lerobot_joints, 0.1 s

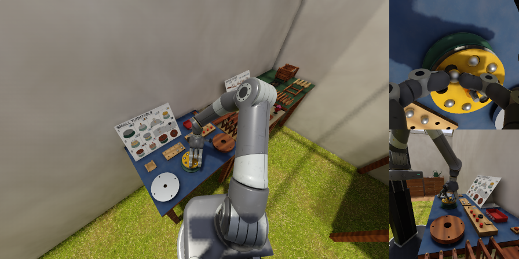R joints 19 49 35 110 -46 50 -147, 500 96 876, -21 4 -98, -96 18 21, 11, tips 0 -18 158, 30 96 176, 0 17 159, -30 103 173. Torso joints 837. Base. Camera 19 150 1703, 66 -6 -75, -9 -100 0
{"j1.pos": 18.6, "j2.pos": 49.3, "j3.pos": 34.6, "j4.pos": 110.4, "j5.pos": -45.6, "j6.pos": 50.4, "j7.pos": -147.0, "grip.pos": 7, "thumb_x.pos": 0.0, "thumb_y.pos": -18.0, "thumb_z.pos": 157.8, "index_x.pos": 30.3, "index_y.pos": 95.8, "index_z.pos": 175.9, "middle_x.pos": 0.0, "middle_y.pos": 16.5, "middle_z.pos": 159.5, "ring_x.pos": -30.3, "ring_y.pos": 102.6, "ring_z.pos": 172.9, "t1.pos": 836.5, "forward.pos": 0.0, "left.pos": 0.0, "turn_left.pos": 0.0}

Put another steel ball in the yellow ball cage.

{"j1.pos": 18.1, "j2.pos": 49.8, "j3.pos": 34.1, "j4.pos": 110.2, "j5.pos": -45.9, "j6.pos": 49.8, "j7.pos": -146.4, "grip.pos": 0, "thumb_x.pos": 0.0, "thumb_y.pos": -12.6, "thumb_z.pos": 154.6, "index_x.pos": 30.3, "index_y.pos": 94.8, "index_z.pos": 176.0, "middle_x.pos": 0.0, "middle_y.pos": 8.2, "middle_z.pos": 155.0, "ring_x.pos": -30.3, "ring_y.pos": 98.4, "ring_z.pos": 174.6, "t1.pos": 836.6, "forward.pos": 0.0, "left.pos": 0.0, "turn_left.pos": 0.0}
